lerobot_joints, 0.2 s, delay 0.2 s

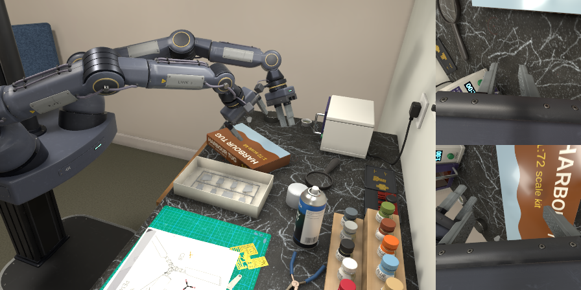R joints -31 81 14 34 -23 45 75, 642 265 120, 34 48 -81, -46 -67 -58, 110. L joints 27 69 30 25 -23 64 -146, 738 394 82, 42 -28 -86, -70 51 -50, 32. Torso joints 459. Camera 885 -708 637, -30 80 -52, 93 36 2
{"right_j1.pos": -31.1, "right_j2.pos": 80.5, "right_j3.pos": 14.4, "right_j4.pos": 34.4, "right_j5.pos": -22.5, "right_j6.pos": 44.6, "right_j7.pos": 75.3, "right_grip.pos": 100, "left_j1.pos": 27.4, "left_j2.pos": 69.1, "left_j3.pos": 30.1, "left_j4.pos": 25.0, "left_j5.pos": -23.3, "left_j6.pos": 64.2, "left_j7.pos": -146.3, "left_grip.pos": 29, "t1.pos": 458.8}

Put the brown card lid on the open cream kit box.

{"right_j1.pos": -31.2, "right_j2.pos": 75.6, "right_j3.pos": 12.5, "right_j4.pos": 43.1, "right_j5.pos": -22.9, "right_j6.pos": 44.7, "right_j7.pos": 78.6, "right_grip.pos": 100, "left_j1.pos": 23.9, "left_j2.pos": 67.3, "left_j3.pos": 25.2, "left_j4.pos": 27.6, "left_j5.pos": -27.0, "left_j6.pos": 67.9, "left_j7.pos": -140.2, "left_grip.pos": 29, "t1.pos": 458.8}
